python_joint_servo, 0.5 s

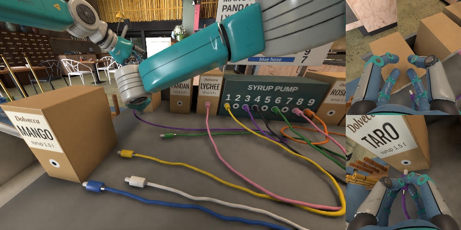R joints 84 8 -96 63 -156 59 92, 634 48 63, 85 8 -52, -50 -21 -84, 5, tips 0 0 119, 7 0 121, 0 19 122, -14 0 121. L joints 84 30 -76 55 -77 31 -61, 705 27 191, 54 -62 -57, -27 -77 58, 25, tips 0 20 123, 20 0 123, 0 -18 123, -19 0 123. Torso joints 443. Base. Head -9 28. Camera 166 -14 244, 88 -14 -46, -15 -99 0
right.servo_j([1.463, 0.136, -1.676, 1.103, -2.718, 1.022, 1.599])
right.gripper.move(0.005)
right.move_thumb(0.000, 0.000, 0.119)
right.move_index(0.007, 0.000, 0.121)
right.move_middle(0.000, 0.019, 0.122)
right.move_ring(-0.014, 0.000, 0.121)
left.servo_j([1.474, 0.530, -1.332, 0.965, -1.340, 0.533, -1.059])
left.gripper.move(0.025)
left.move_thumb(0.000, 0.020, 0.123)
left.move_index(0.020, 0.000, 0.123)
left.move_middle(0.000, -0.018, 0.123)
left.move_ring(-0.019, 0.000, 0.123)
torso.move(0.443)
base.move(0.000, 0.000, 0.000)
head.move(-0.154, 0.481)

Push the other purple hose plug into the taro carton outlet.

right.servo_j([1.489, 0.128, -1.751, 1.030, -2.704, 0.930, 1.629])
right.gripper.move(0.000)
right.move_thumb(0.000, 0.014, 0.108)
right.move_index(-0.019, 0.000, 0.100)
right.move_middle(0.004, -0.010, 0.103)
right.move_ring(0.011, 0.004, 0.104)
left.servo_j([1.464, 0.522, -1.332, 0.953, -1.338, 0.530, -1.071])
left.gripper.move(0.029)
left.move_thumb(0.000, 0.020, 0.124)
left.move_middle(0.000, -0.023, 0.124)
left.move_ring(-0.021, 0.000, 0.124)
torso.move(0.444)
head.move(-0.152, 0.481)
